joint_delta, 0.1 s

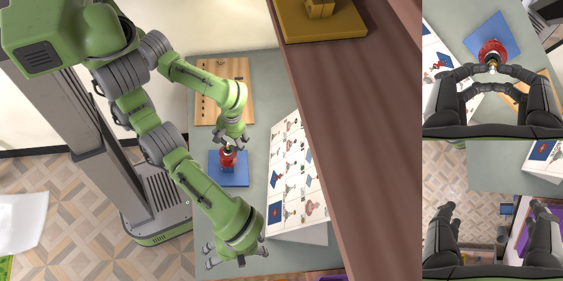R joints 75 -8 92 32 112 157 48, 192 -622 262, 0 0 -100, 98 -18 0, 126, tips 18 -74 147, 18 74 147, -18 74 147, -18 -74 147. L joints -61 18 66 13 40 -119 42, 340 -270 170, 0 0 -100, -51 86 0, 11, tips 18 13 131, 18 -14 131, -18 -5 128, -18 6 128. Torso joints 777. Base. Camera 110 -768 1062, 16 51 -85, 92 -38 -5

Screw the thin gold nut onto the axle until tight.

R500501499500500500500500 L500517471515503495383489t500480485i500529478m500522482r500477481 B500500500
